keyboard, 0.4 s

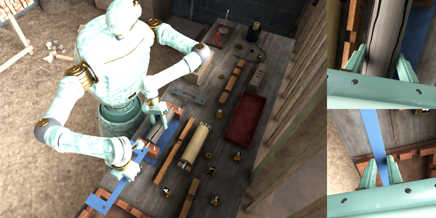R -139 855 329, 0 100 -1, 87 0 -49, 21. L -17 971 627, 23 83 -51, -77 47 42, 57. Base. Camera 1833, 0 80 60, 100 0 0

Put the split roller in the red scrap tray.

R> x21 L> r11 x10
